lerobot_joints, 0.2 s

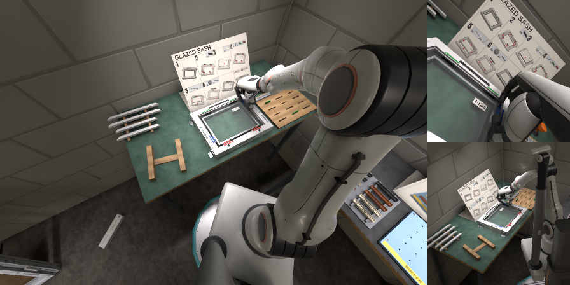R joints -13 18 114 54 24 -96, 627 216 63, 11 -3 -99, 66 75 6, 19, tips 24 38 155, 25 92 157, 9 64 89, -14 61 80, -31 59 72. Torso joints 470. Base. Camera 4 178 698, 46 15 -87, 32 -95 0
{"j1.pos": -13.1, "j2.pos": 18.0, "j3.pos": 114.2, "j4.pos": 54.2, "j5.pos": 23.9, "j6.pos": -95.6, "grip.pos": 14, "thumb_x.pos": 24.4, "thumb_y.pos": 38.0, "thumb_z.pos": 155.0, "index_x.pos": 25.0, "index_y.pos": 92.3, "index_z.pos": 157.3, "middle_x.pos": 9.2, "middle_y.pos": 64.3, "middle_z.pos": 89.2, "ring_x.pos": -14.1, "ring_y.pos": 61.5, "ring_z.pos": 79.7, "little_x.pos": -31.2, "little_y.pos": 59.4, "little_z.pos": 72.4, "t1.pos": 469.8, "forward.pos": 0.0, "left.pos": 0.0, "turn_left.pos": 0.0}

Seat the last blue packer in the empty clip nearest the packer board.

{"j1.pos": -13.4, "j2.pos": 19.7, "j3.pos": 110.9, "j4.pos": 42.1, "j5.pos": 26.5, "j6.pos": -85.4, "grip.pos": 3, "thumb_x.pos": 25.1, "thumb_y.pos": 46.8, "thumb_z.pos": 151.7, "index_x.pos": 26.2, "index_y.pos": 83.3, "index_z.pos": 153.9, "middle_x.pos": 9.2, "middle_y.pos": 64.3, "middle_z.pos": 89.1, "ring_x.pos": -14.3, "ring_y.pos": 61.9, "ring_z.pos": 79.4, "little_x.pos": -30.5, "little_y.pos": 59.0, "little_z.pos": 72.7, "t1.pos": 469.7, "forward.pos": 0.1, "left.pos": -0.1, "turn_left.pos": 0.0}
